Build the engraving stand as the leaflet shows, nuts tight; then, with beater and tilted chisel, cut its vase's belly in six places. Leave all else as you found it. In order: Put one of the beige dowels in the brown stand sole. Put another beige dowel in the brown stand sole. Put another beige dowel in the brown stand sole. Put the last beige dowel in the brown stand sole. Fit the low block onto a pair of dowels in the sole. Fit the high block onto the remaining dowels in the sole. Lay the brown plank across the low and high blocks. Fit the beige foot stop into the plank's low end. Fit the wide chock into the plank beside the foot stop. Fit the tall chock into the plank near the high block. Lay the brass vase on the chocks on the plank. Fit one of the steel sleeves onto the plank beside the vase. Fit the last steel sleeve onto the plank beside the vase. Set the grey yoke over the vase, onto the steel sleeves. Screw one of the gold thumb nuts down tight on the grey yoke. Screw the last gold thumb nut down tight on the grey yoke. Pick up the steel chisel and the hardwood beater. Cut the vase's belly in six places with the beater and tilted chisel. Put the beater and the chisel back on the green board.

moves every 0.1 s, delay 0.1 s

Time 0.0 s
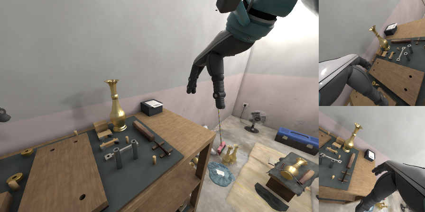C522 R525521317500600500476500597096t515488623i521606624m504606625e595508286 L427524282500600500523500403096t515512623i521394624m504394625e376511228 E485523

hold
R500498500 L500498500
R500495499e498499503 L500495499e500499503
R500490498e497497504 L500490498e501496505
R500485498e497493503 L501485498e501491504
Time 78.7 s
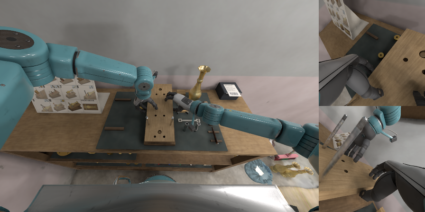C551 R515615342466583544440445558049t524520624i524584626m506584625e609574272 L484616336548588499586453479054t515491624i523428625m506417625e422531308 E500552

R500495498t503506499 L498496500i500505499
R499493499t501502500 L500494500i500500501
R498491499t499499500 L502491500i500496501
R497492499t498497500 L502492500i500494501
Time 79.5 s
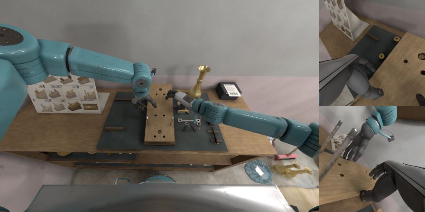C551 R515611342465583544441444558053t520516624i524584626m506584625e610573273 L484612336549587498585452479057t515491624i524421625m506416625e421530308 E500552

R500497500t496495500e501495503 L499495501501502501500i500496500
R500491500t498497500 L496487501502506502500
R500484500 L491485503503512504500
R500481500 L486491505505520506500
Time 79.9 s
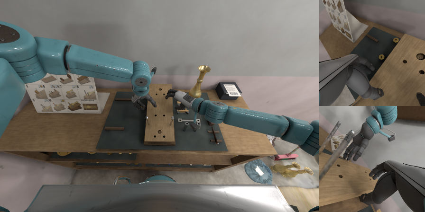C551 R515609342465582545441444558059t515510624i524584626m506584625e610571273 L483609336547588498585454475060t515491624i524416625m506416625e420528307 E500552

R500482500 L482497507507526508500e489489495
R501486500 L481500507508529509500e490488495
R500491500 L481500506508530509500
R500496500 L481501506507529509500
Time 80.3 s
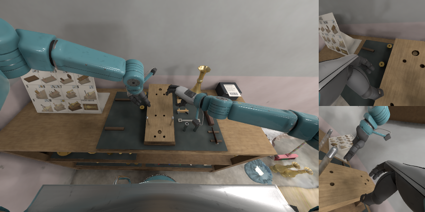C551 R515603342465583544441444558059t515510624i524584626m506584625e611566275 L476607339536593492574466442060t515491624i524416625m506416625e416523305 E500552

L480500507507529509500
L480501506508529509500
L481501505508529509500e476503491
L481501505508529509500e472510491
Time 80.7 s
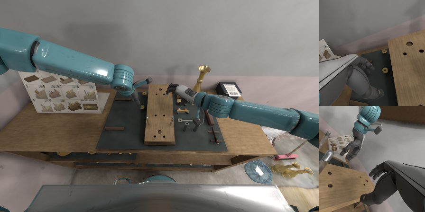C551 R515601342465583544441444558059t515510624i524584626m506584625e612566275 L467608342519598491546483413060t515491624i524416625m506416625e409521303 E500552

L482501505507527509500e472512488
L484501504506523507500e478508489
L488501503505518505500e481509490
L492501502503513504500e487508493
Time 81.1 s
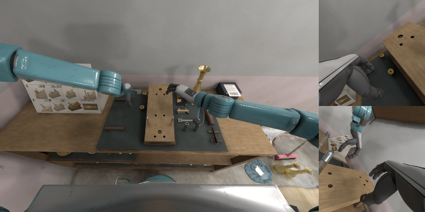C551 R515601342465583544441444558059t515510624i524584626m506584625e612566275 L458608344503600498506498400060t515491624i524416625m506416625e396526297 E500552

L495500501502507502500e491506495
L498499501501503501500
hold
hold
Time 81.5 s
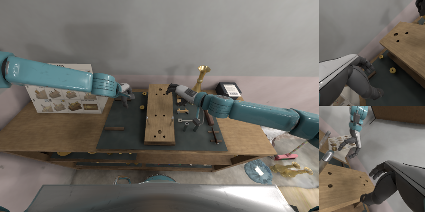C551 R515602342465583544441444558059t515510624i524584626m506584625e611566275 L456608345500600500496500400060t515491624i524416625m506416625e394528296 E500552

hold
Rt500499500i499502500m500499500
Rt500494501i498507501m499488496
Rt500487501i495515500m499471481
Rt500482499i494517498m500465463
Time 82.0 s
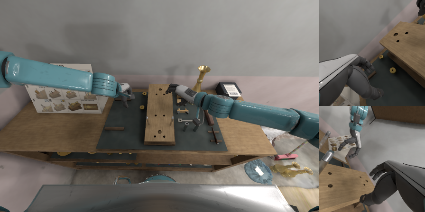C551 R515602342465583544441444558063t515503625i522592627m505570619e611566275 L456608345500600500496500400060t515491624i524416625m506416625e394528296 E500552

Rt500484498i494514497m501474461
Rm501488473
Ri498503499
Ri499500500m500498493
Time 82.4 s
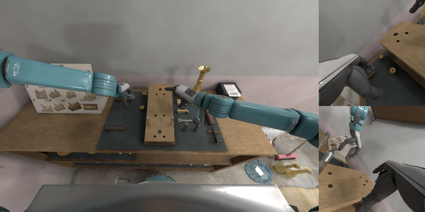C551 R515602342465583544441444558072t515488623i516606624m506544580e611566275 L456608345500600500496500400060t515491624i524416625m506416625e394528296 E500552

Rm500500495
R502500505499503499500t500510501i499495501
R505499514496508496500t500516502i500489502
R509499526492514493500t500515501i500489501
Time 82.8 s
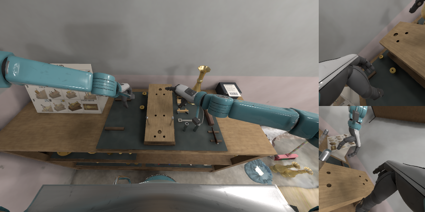C551 R516601345469584544443447563060t515497624i515600625m506544575e610565277 L456608345500600500496500400060t515491624i524416625m506416625e394528296 E500552

R514499536488520490500t500512500i500487500
R517499543486523488500t500511500i500489500e475479532
R518499546486525487500t500506500i500488500e468478534
R518502547486526487500t500505500i500495500
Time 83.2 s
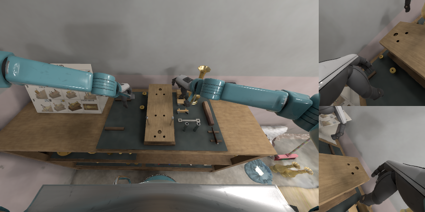C551 R523602359492594534458466584041t515509625i515586625m506544575e604559286 L456608345500600500496500400060t515491624i524416625m506416625e394528296 E500552

R518510547485526487500t500499500i499500500
R517521543486524489500t500510499i500491499m500500498
R515534537489521490500t499500500i500498500m500500499
R512542530492516491500t500507499i501492499
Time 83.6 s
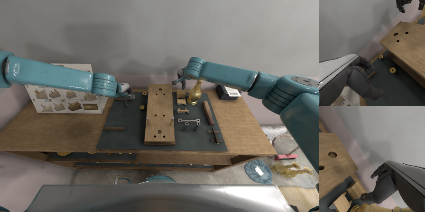C551 R533610378519598509491493599030t515516624i515578625m506544573e581556301 L456608345500600500497500400060t515491624i524416625m506416625e394528296 E500552

R509544523494512493500t500497500i500503500m500500501
R506539515496508496500t500498500
R504531508499504498500
R502520503500502499500
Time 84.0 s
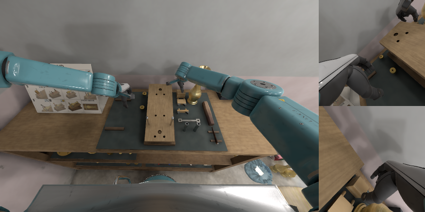C551 R536626385526597499503501600033t515514624i515580625m506544574e565562303 L456608345500600500496500400060t515491624i524416625m506416625e394528296 E500552

R500510501
R500503500
hold
hold
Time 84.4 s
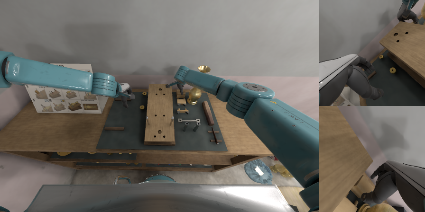C551 R537628385526597499504500600034t515513624i515580625m506544574e564563303 L456608345500600500496500400060t515491624i524416625m506416625e394528296 E500552

hold
R499509500e497500500
R499517499
R500519499501499500500
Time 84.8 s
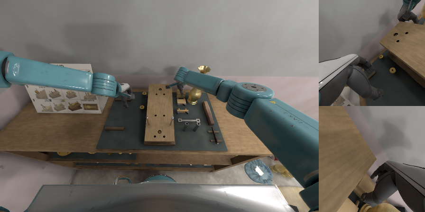C551 R536632385526597499504500600034t515513624i515580625m506544574e563564303 L456608345500600500496500400060t515491624i524416625m506416625e394528296 E500552

R501517499 L500500500
R500510499
hold
R500500500
